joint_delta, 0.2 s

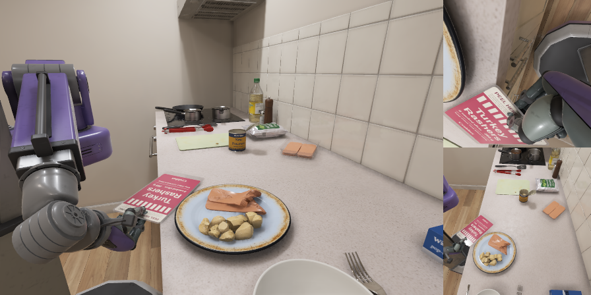R joints 119 69 14 34 -111 39, 18 -347 4, 94 35 1, 2 -2 -100, 0, tips 15 41 121, 23 52 120, 7 51 123, -8 27 67, -17 30 58. Torso joints 702. Camera -294 -743 324, 82 47 -32, 49 -87 -1

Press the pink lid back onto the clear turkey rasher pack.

R508515495513490479500t505533480i496484492m497483489r500500498l500501499
